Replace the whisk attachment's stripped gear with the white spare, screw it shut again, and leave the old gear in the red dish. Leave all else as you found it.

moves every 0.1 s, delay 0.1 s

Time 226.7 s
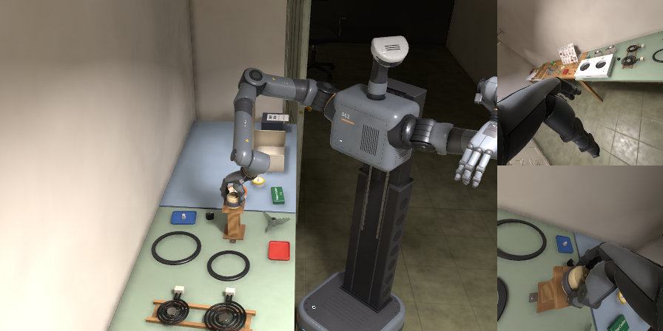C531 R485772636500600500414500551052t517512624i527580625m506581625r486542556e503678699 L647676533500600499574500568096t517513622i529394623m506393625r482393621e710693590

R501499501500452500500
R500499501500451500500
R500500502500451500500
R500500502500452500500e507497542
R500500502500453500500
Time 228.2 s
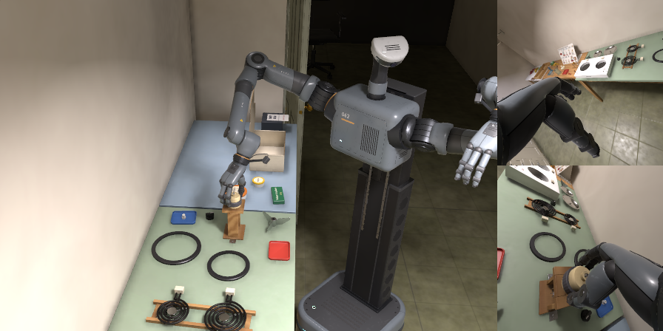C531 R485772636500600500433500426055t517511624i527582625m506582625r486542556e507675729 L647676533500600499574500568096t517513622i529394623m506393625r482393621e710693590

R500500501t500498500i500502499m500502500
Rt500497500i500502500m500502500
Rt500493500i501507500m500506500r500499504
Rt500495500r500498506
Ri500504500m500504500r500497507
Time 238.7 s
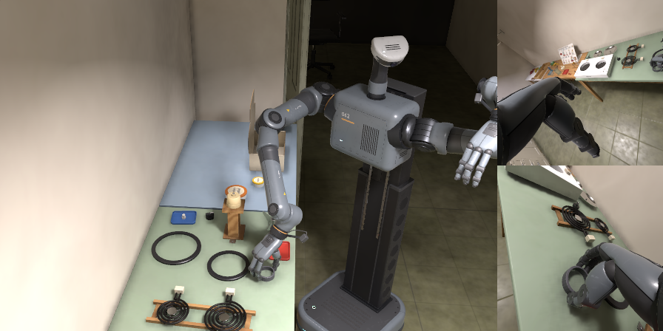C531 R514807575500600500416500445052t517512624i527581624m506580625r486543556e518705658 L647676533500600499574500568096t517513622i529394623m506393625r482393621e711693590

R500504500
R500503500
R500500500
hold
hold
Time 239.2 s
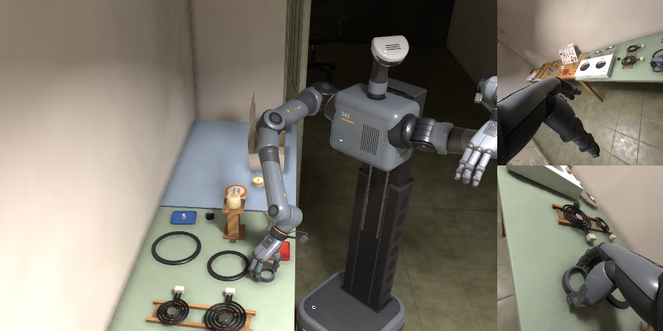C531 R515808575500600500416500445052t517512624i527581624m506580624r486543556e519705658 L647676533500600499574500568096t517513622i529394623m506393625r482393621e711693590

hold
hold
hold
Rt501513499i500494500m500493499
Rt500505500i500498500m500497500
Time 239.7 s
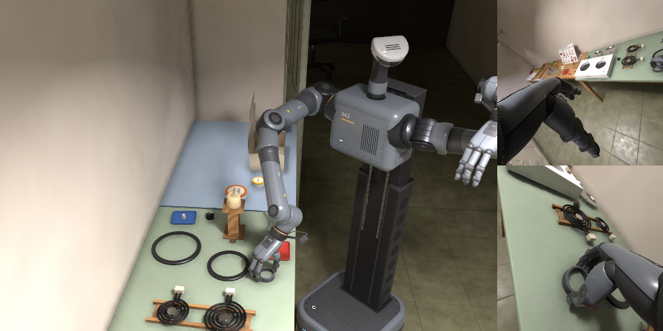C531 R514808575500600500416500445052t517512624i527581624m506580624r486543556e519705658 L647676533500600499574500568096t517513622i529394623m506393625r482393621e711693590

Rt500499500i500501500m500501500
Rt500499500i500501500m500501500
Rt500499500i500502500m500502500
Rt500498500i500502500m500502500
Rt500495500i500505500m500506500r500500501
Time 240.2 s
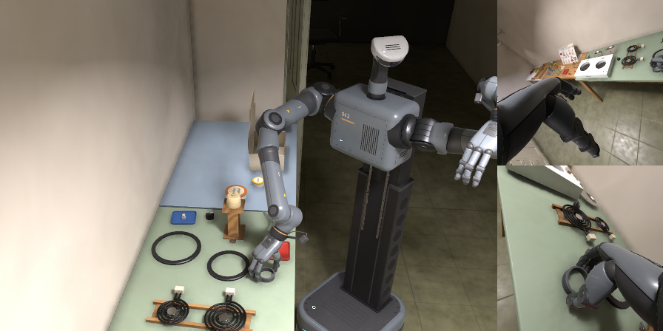C531 R514808575500600500416500445057t517510624i527583625m506582625r486543556e519705658 L647676533500600499574500568096t517513622i529394623m506393625r482393621e711693590

Rt500494500i501506500m500507500r500499505
Rt500496500r500497506
Ri500502500r500498507
R500499500r500499505
R500493500r500500504
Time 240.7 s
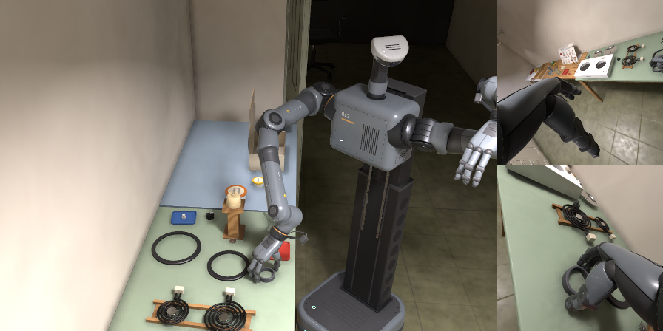C531 R514808575500600500416500445068t517504624i527589625m506589625r487540563e519705658 L647676533500600499574500568096t517513622i529394623m506393625r482393621e711693590

R499485501
R497479507
R494476514r500500501
R490473523
R486471530
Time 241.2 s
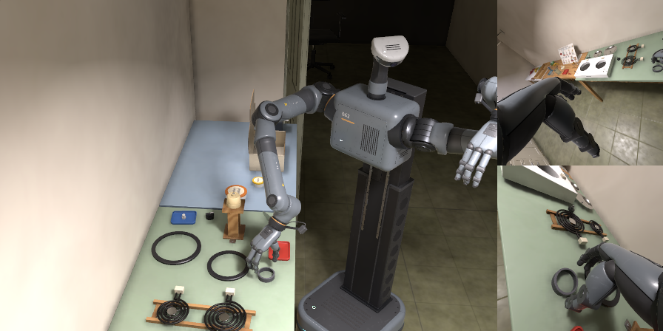C531 R512797581500600500416500445069t517504624i527589625m506589625r487541566e513695664 L647676533500600499574500568096t517513622i529394623m506393625r482393621e711693590

R484470535
R483471537
R483471537
R483471538
R483472538
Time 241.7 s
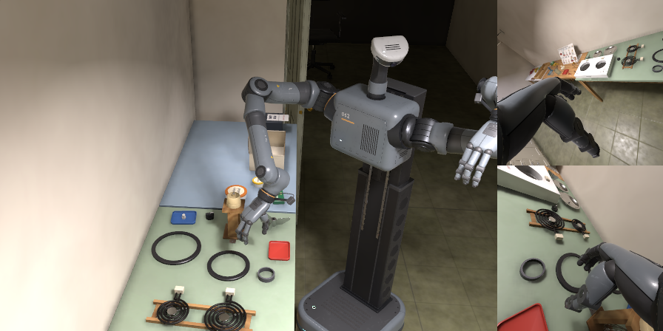C531 R502780600500600499416500445069t517504624i527589625m506589625r487541567e505680685 L647676533500600499574500568096t517513622i529394623m506393625r482393621e711693590

R482473538
R482474539
R482474539
R482475539e506486548
R482476539
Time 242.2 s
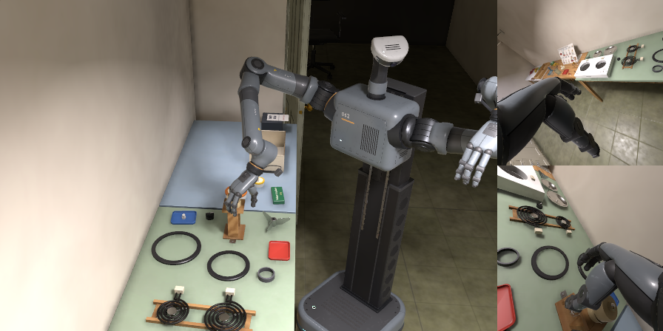C531 R493767619500600499416500445069t517504624i527589625m506589625r487541567e504673706 L647676533500600499574500568096t517513622i529394623m506393625r482393621e711693590

R484479536
R486484531
R489497523
R492510514
R496519506
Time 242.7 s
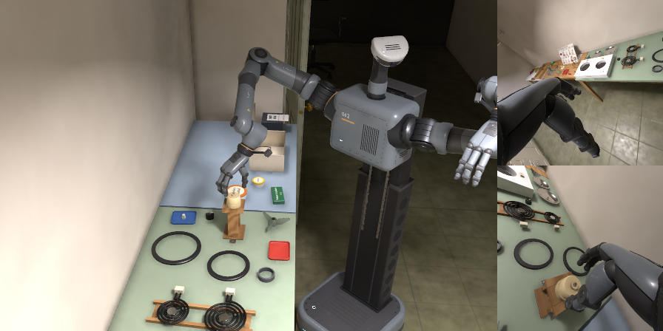C531 R485761636500600500416500445069t517504624i527589625m506589625r487541567e509671729 L647675533500600499574500568096t517513622i529394623m506393625r482393621e710693590

R499521501
R500517500
R500512500
R500506500
hold
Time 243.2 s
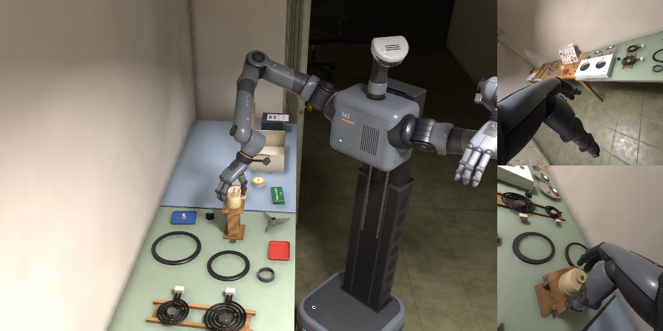C531 R485769636500600500416500445069t517504624i527589625m506589625r487541567e507674726 L647676533500600499574500568096t517513622i529394623m506393625r482393621e710693590

R500500500
hold
hold
Rt500504500i499495500m500495500
hold
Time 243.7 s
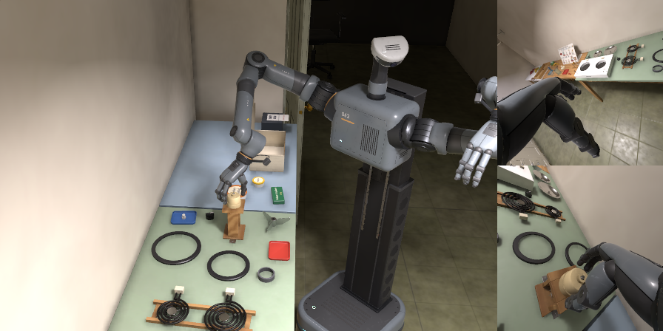C531 R485769636500600500416500445069t517504624i527589625m506589625r487541567e507674726 L647676533500600499574500568096t517513622i529394623m506393625r482393621e710693590

Rt500504500i499495500m500495500
Rt500504500i500495500m500495500
Rt500504500i500495500m500495500
Rt500504500i500495500m500495500
Rt500504500i500495500m500495500
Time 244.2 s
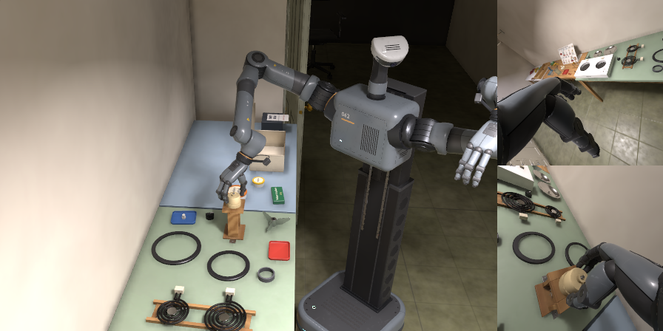C531 R485769636500600500416500445053t517511624i527580625m506580625r487541567e507674726 L647676533500600499574500568096t517513622i529394623m506393625r482393621e710693590

Rt500504500i500495500m500495500
Rt500504500i500495500m500495500
Rt500504500i500495500m500495500
Rt500499500i500501500m500495500
Rt500502500i500499500m500499500
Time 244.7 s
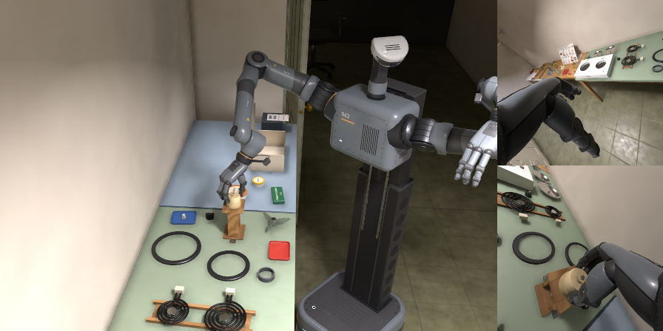C531 R485769636500600500416500445045t517514624i526576625m506575625r487541567e507674726 L647676533500600499574500568096t517513622i529394623m506393625r482393621e710693590

Rt500507499i500497499m500498499r500500499
Rt500512498i500494499m500496498r500500497
R500498501
R500492500t501511499i499493500m500494499r500500497
R500487500r500500497
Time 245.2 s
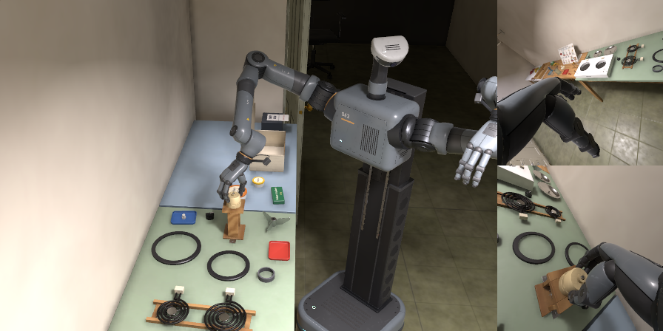C531 R485769636500600500416500445043t517516623i526576624m506574624r487541564e507673726 L647676533500600499574500568096t517513622i529394623m506393625r482393621e710693590

R500485500m500494499
R500485501r500500497e504494505
R500485500
R500484498r500500497
R500483495
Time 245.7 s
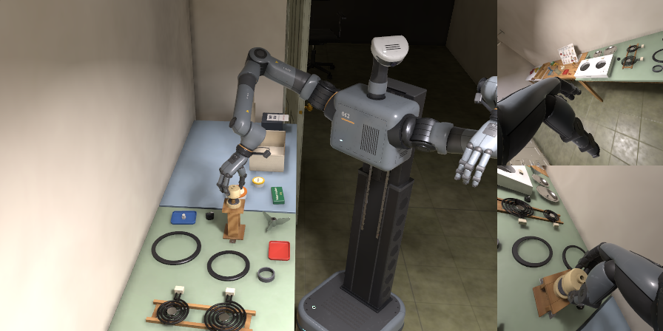C531 R485761636500600500416500445043t516515624i526575625m506574625r487541560e509671729 L647676533500600499574500568096t517513622i529394623m506393625r482393621e711693590

R498486486
R496495472r500501498
R495505460
R494516453
R494523452r500501499e492508446
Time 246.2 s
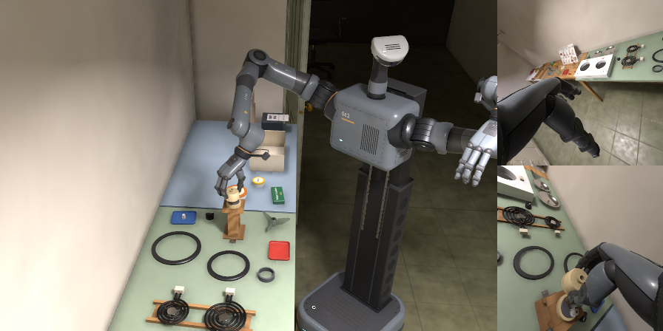C531 R483759620501600500416501445043t517515624i526575625m506574625r487542557e505670713 L647676533500600499574500568096t517513622i529394623m506393625r482393621e711693590

R495528455e495512448
R496532459
R496537463
R495541466
R495544471
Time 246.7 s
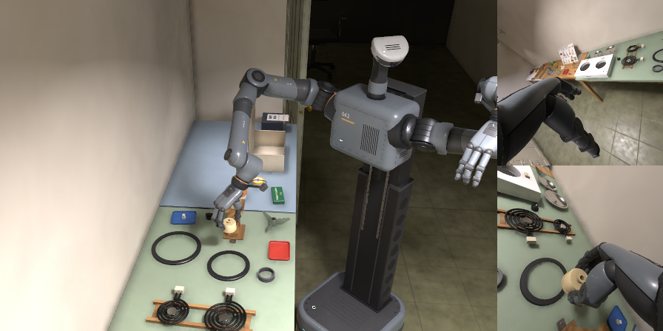C531 R481778597501600501416501445043t517515624i526575625m506574625r486542556e504682686 L647676533500600499574500568096t517513622i529394623m506393625r482393621e711693590

R497544477
R498542484
R498537491
R498531496
R499524499
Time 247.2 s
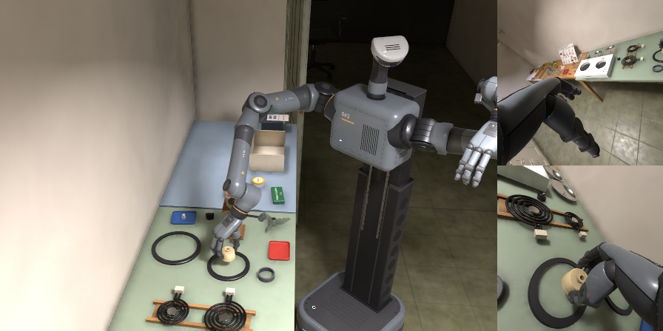C531 R480798589501600500416501445043t517515624i526575625m506574625r486542556e506696675 L647676533500600499574500568096t517513622i529394623m506393625r482393621e711693590

R499517500
R500511500
hold
hold
hold
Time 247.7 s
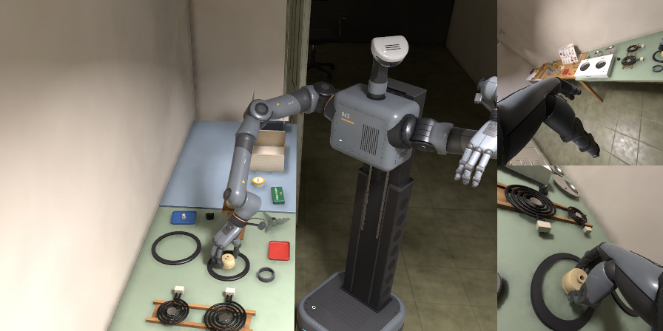C531 R480804589500600500416500445043t517515624i526575625m506574625r486542556e508702673 L647676533500600499574500568096t517513622i529394623m506393625r482393621e711693590

R500501501t502511499i500494499
R499503500
R499504500
R500504500
R500504500
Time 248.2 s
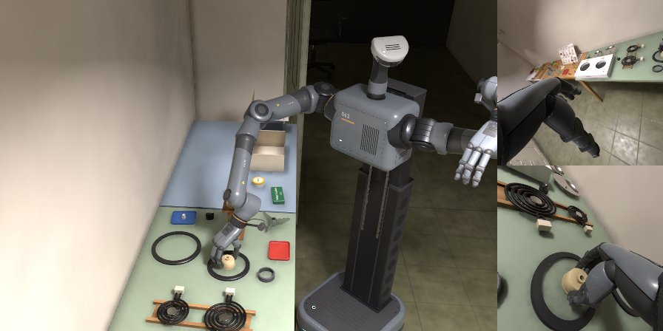C531 R480806589500600500416500445043t517515624i526575625m506574625r486542556e508703672 L647676533500600499574500568096t517513622i529394623m506393625r482393621e711693590

R500503500
R500503500
R500504500
R500500500
hold
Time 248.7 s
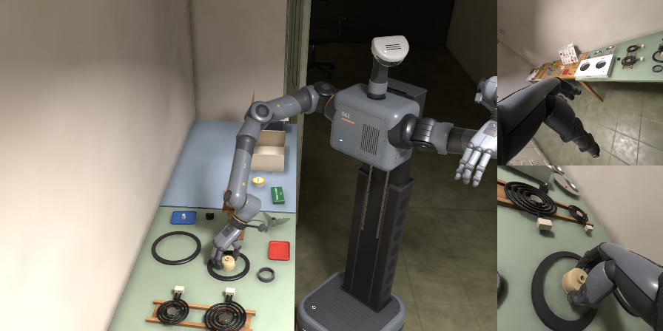C531 R480807589500600500416500445043t517515624i526574625m506573625r486542556e508704672 L647676533500600499574500568096t517513622i529394623m506393625r482393621e711693590

hold
hold
hold
hold
Rt501508499i500496499m500497499
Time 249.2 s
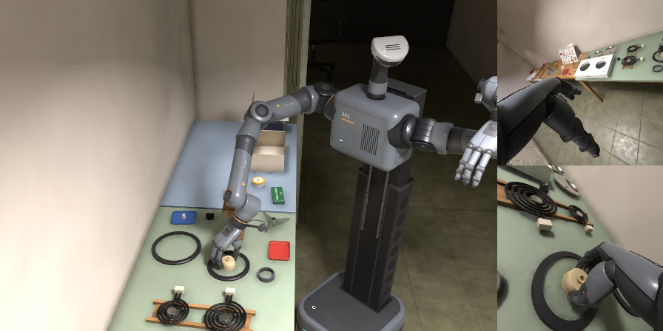C531 R480807589500600500416500445043t517515624i526574625m506573625r486542556e508703672 L647676533500600499574500568096t517513622i529394623m506393625r482393621e711693590

Rt500502500i500499500m500499500
Rt500499500i500501500m500501500
Rt500498500i500501500m500502500
Rt500498500i500502500m500502500
Rt500498500i500503500m500503500
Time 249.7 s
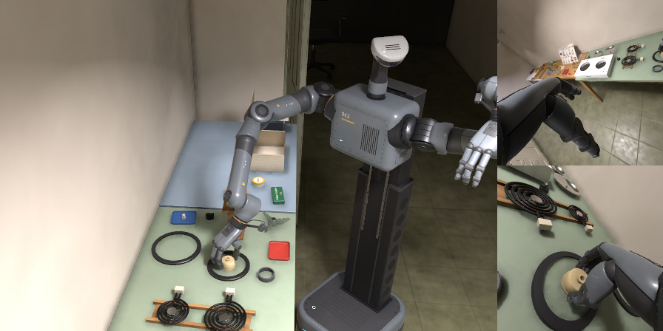C531 R480807589500600500416500445046t517513624i526576625m506575625r486542556e508703672 L647676533500600499574500568096t517513622i529394623m506393625r482393621e711693590

Rt500494500i501508500m500508500r500499502
Ri501509500m500509500r500499505
Rt500497500i501506500r500499505
Rr500499506
R500497500t500501500r500499505
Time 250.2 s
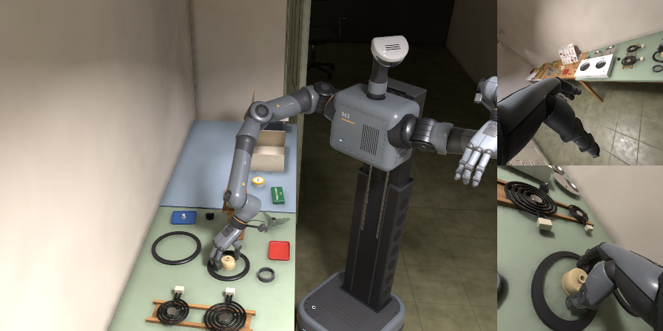C531 R480807589500600500416500445061t517508624i527585625m506584625r487541561e508704672 L647676533500600499574500568096t517513622i529394623m506393625r482393621e711693590

R500490500r500499505
R499483501
R500478501
R501475502
R501469507
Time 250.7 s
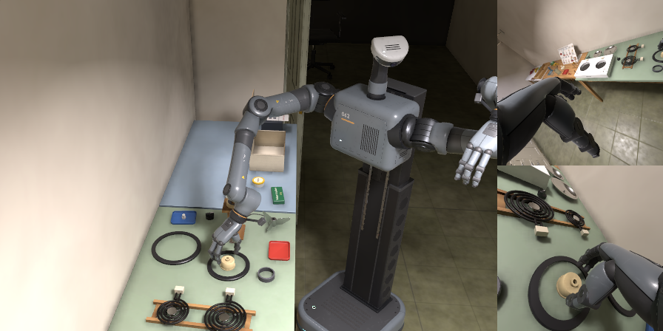C531 R480799589500600500416500445060t517508624i527585625m506585625r487540567e507699674 L647676533500600499574500568096t517513622i529394623m506393625r482393621e711693590

R501465515
R503462523
R503461531
R504463535
R504466537
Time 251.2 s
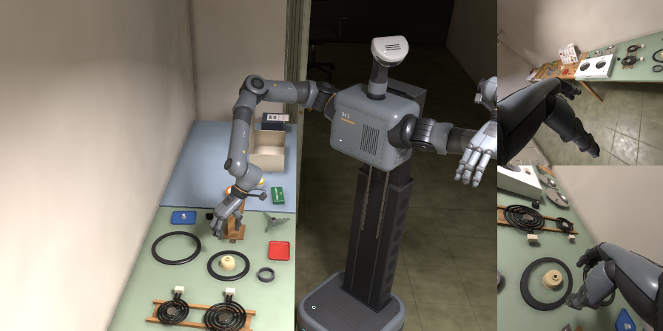C531 R481779600500600499416499445060t517508624i527585625m506585625r487540567e504684687 L647676533500600499574500568096t517513622i529394623m506393625r482393621e711693590

R504468539
R504470541
R504472541
R504474541e510486546
R504479537
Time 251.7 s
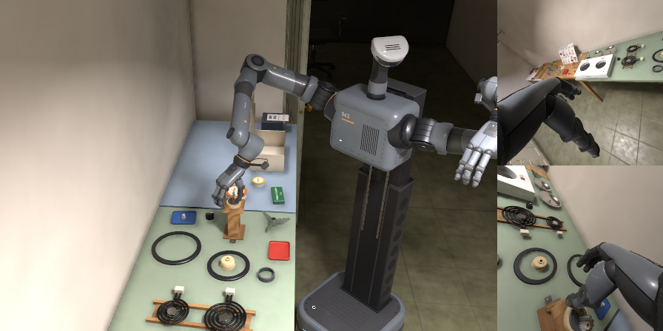C531 R483762622500600499416499445060t517508624i527585625m506585625r487540567e505672713 L647676533500600499574500568096t517513622i529394623m506393625r482393621e710693590

R504485532
R503492528
R502498521
R501505511
R500508503
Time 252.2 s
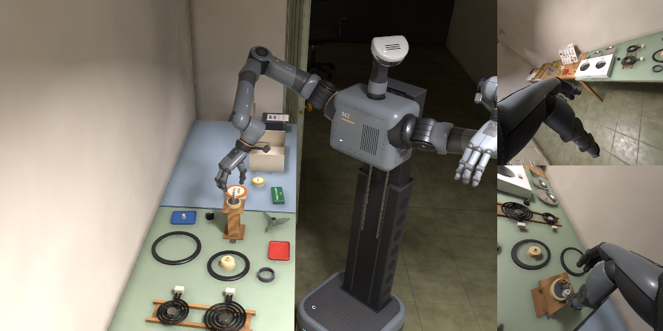C531 R484756637500600499416500445060t517508624i527585625m506585625r487540567e510671732 L647676533500600499574500568096t517513622i529394623m506393625r482393621e711693590

hold
hold
R500500500
hold
hold
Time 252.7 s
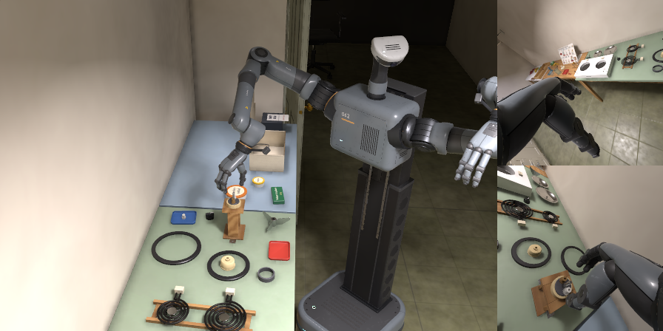C531 R484758637500600500416500445060t517508624i527585625m506585625r487540567e510671732 L647676533500600499574500568096t517513622i529394623m506393625r482393621e711693590

Rt499497500i500504500m500493498
Rt499490501i501511501m500474486
Rt500483499i502517499m500463468
Rt500482498i501516498m500470459
Rm500483465
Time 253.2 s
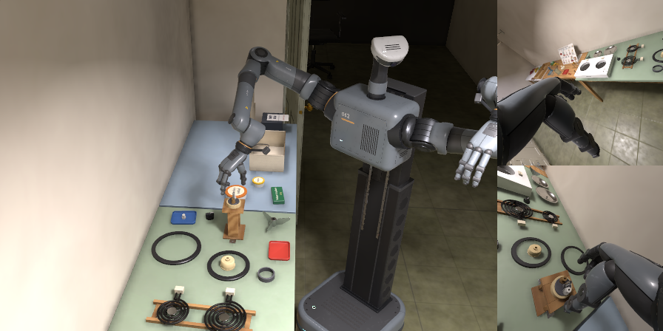C531 R484758637500600500416500445063t517496624i528598625m506553603r487540567e510671731 L647676533500600499574500568096t517513622i529394623m506393625r482393621e711693590

hold
Rm500499492
Rm500500497
Rt500503501i499491501
R500501500500503500500t500509502i498486502
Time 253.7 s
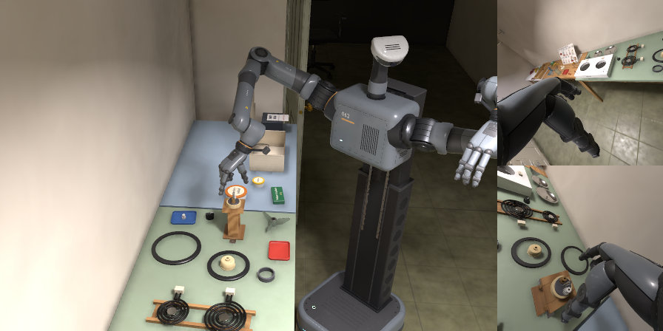C531 R484758637500600500416500445070t516488622i529603624m506544575r487540567e510671731 L647676533500600499574500568096t517513622i529394623m506393625r482393621e711693590

R500501499500507500500t500511502i498485501
R500501498500510500500t500511501i499487500
R500501498500513500500t500511500i499489500
R501501498500515500500t500509500i499489500
R501502498500517500500t500510500i499488500
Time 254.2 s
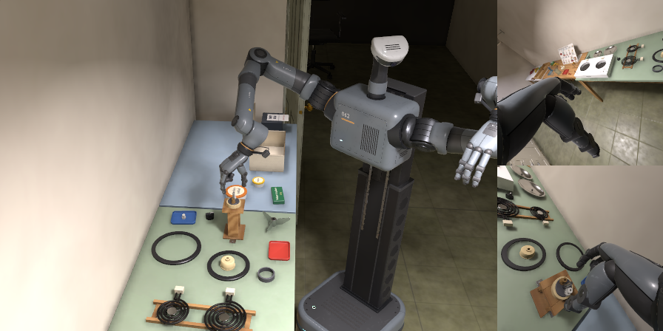C531 R484759637500600500408500461045t517503624i527584625m506544575r487540567e508670728 L647676533500600499574500568096t517513622i529394623m506393625r482393621e711693590

R500502498500517500500t500510500i499488500
R500501498500518500500t500509500i499488500e497495479
R501501499500518500500t500508500i499494500
R501501498501517501500t500508500i499495500
R501501498501517500500t500509500
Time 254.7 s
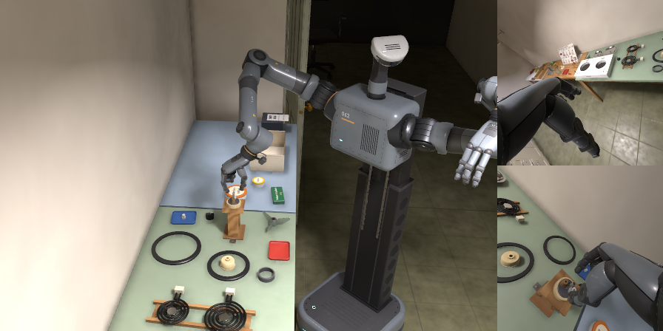C531 R485760636500600499400500494024t517516624i525568625m506544575r487540567e507669717 L647676533500600499574500568096t517513622i529394623m506393625r482393621e711693590

R501501498500517500500t500503500
R500501498500517500500t500504499i499495499m500500499r500500499
R500501498500516500500t500503500i500500499r500501500
R501501499500514500500t500503499i500499499
R501501499500512500500t500501500i500503500r500500501
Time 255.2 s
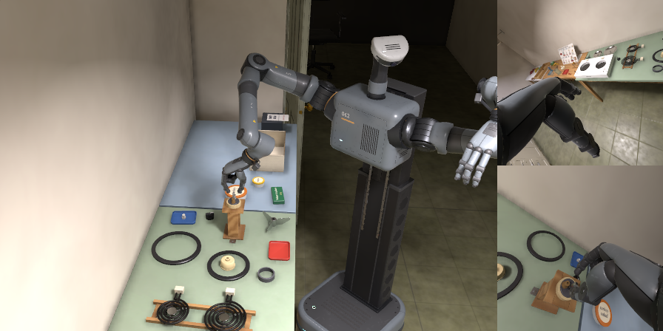C531 R485760635500600500403500525015t517523624i525564624m506544575r487540566e505669707 L647676533500600499574500568096t517513622i529394623m506393625r482393621e711693590

R500501499500510500500t500501500i500501501
R500503499500508500500t501505499i500497499r500500499
R500508500500505500500t501509498i500492498m500500497r500500497
R500512500t500502500i500501500m500500501r500499500
R500513500r500500501
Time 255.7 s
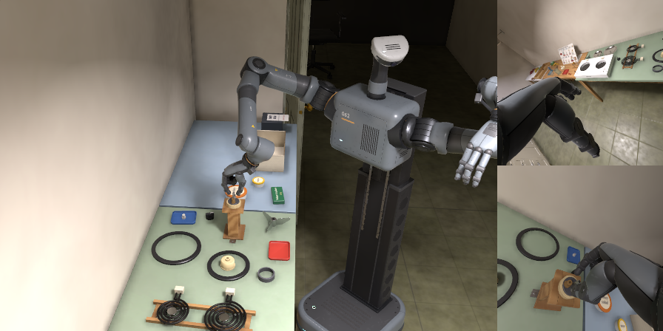C531 R485763634500600500408500539007t518530622i525561623m506544573r487541565e505671702 L647676533500600499574500568096t517513622i529394623m506393625r482393621e711693590

R500514501
R500512501
R500509500
R500505500t500499500e501499495
Re501499498
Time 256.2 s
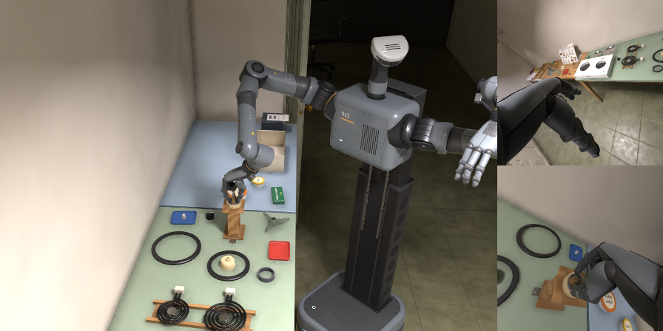C531 R485769634500600500408500539012t517527623i525566625m506544575r487540567e504674699 L647676533500600499574500568096t517513622i529394623m506393625r482393621e711693590

R500499500500500500500
hold
R500500500
hold
hold
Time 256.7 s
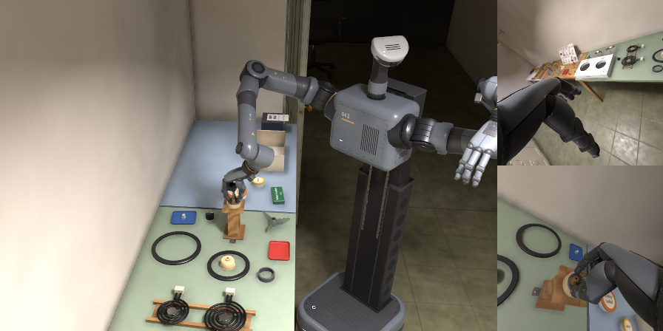C531 R485769634500600500408500539012t517527623i525566625m506544575r487541567e504674699 L647676533500600499574500568096t517513622i529394623m506393625r482393621e711693590

R499500499
hold
R499500499
hold
hold
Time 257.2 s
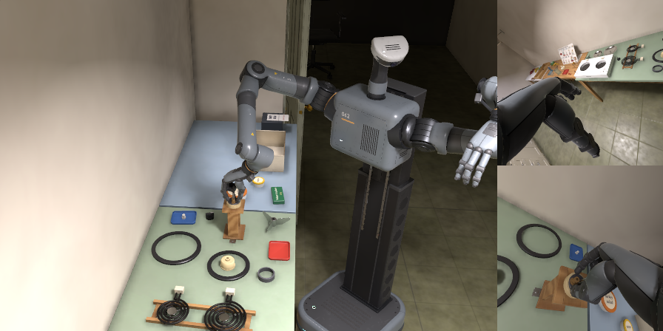C531 R485769634500600500408500539012t517527623i525566625m506544575r487541567e504674699 L647676533500600499574500568096t517513622i529394623m506393625r482393621e711693590

hold
Rt500505500i500496500
hold
Ri500496500
Rt500504500i500496500
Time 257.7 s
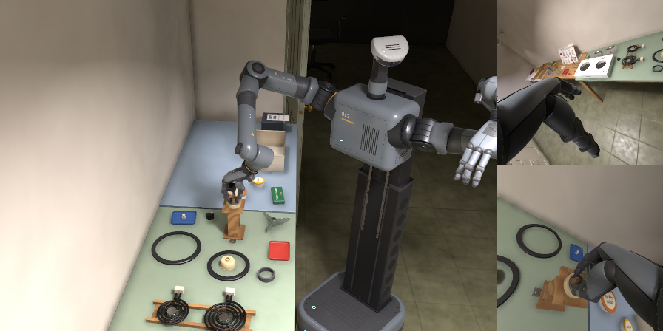C531 R485769634500600500408500539007t517530623i525563625m506544575r487541567e504674699 L647676533500600499574500568096t517513622i529394623m506393625r482393621e711693590

Rt500503500i500496500
Rt500503500i500495500
Rt500504500i500495500
Rt500499500i500495500
Rt500503499i500497499m500500499
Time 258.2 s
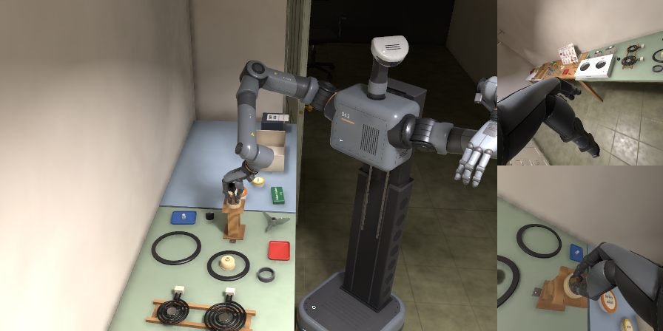C531 R485769634500600500408500539001t517534624i524558625m506544575r487541567e504674699 L647676533500600499574500568096t517513622i529394623m506393625r482393621e711693590

Rt501507498i500494497m500500497r500500497
R500497500
R501491500t501509498i499494498m500500497r500500497
R501487500m500500497r500500497
R500486500t502505499i500495499m500500497r500500497
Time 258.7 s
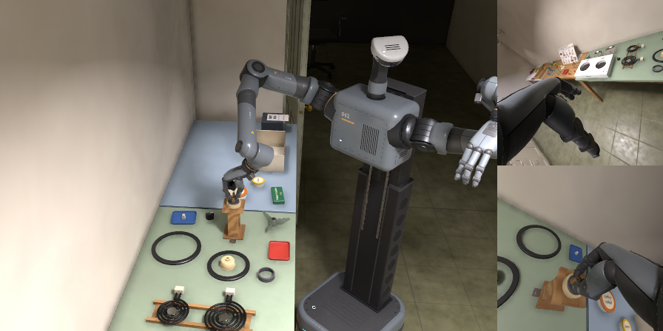C531 R485766634500600500408500539000t516536623i524557625m506544571r487541563e505673700 L647676533500600499574500568096t517513622i529394623m506393625r482393621e711693590

R500486501t502502500i499496499m500500497r500500497
R500486501m500500497r500501498
R502486499500499500500t502503499m500500499
R504485497500497500500t502504499
R512490492500494500500
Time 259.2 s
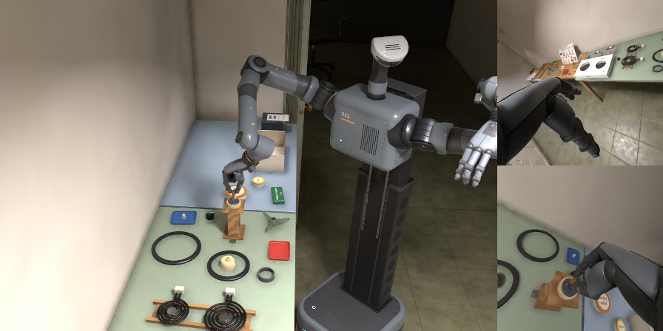C531 R485759633500600500407500538000t516534624i524557625m506544568r487541560e505670703 L647676533500600499574500568096t517513622i529394623m506393625r482393621e711693590

R523500485500490500500
R531512480501485500500e502499481
R534521477501481500500e502502477
R535527476500478500500e501506477
R534530478499476500500e500509478
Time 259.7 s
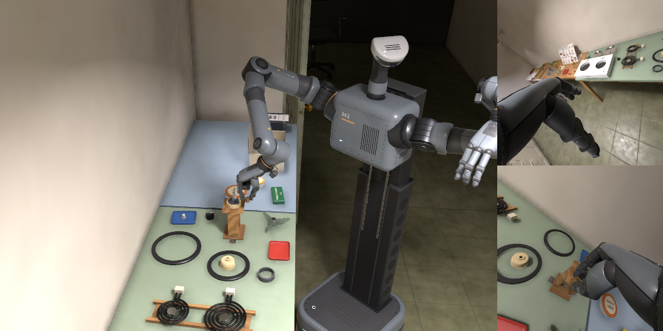C531 R500764624500600501401500512000t517534624i524557625m506544568r487542560e507669696 L647676533500600499574500568096t517513622i529394623m506393625r482393621e710693590

R532531480499475500500e501511477
R531533481500475500500t502505499i500495498r500500501
R529535482500476499500m500500499
R527537483499477499500t501507498i499493498r500500499
R522536485499481500500t501508498i499493498m500500498
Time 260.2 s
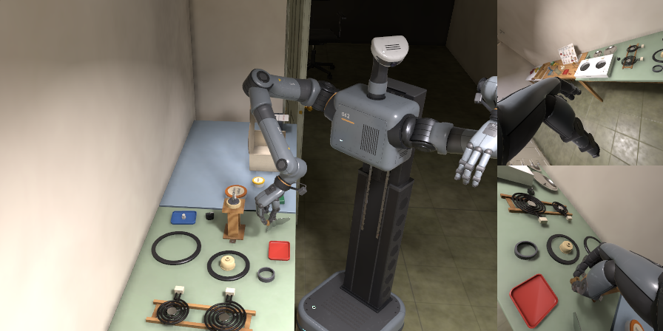C531 R517782613500600501406500466000t517534624i524557625m506544568r487542561e507676683 L647676533500600499574500568096t517513622i529394623m506393625r482393621e711693590

R517535488500484500500m500500498r500501498
R511531493499488500500t502508498i499492497m500500497r500501498
R506527497499491500500t503507498
R502521499499495500500
R501515499t503505499i500495498
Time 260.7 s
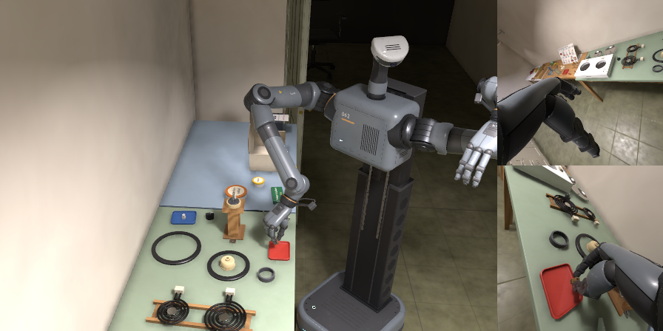C531 R525799609500600500417500444000t516535623i524556625m506544565r487543558e509687674 L647676533500600499574500568096t517513622i529394623m506393625r482393621e711693590

R500509500500500500500t503504499i500496499m500500502r500499501
Rm500500503r500499502
Rt502505499
Rm500500502r500500502
hold
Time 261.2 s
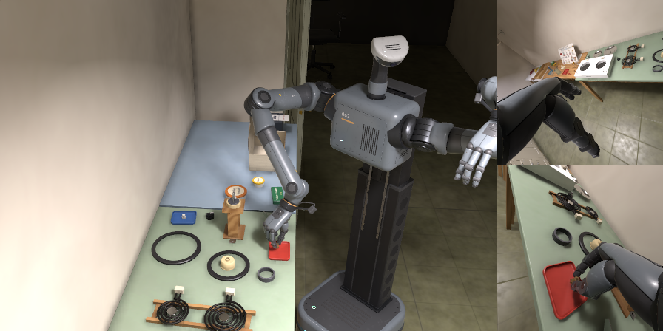C531 R525802608500600500417500444000t517534624i524557625m506544567r487542560e509690672 L647676533500600499574500568096t517513622i529394623m506393625r482393621e711693590

R500501500
R501503500
R502504500
R502504500
R502504500
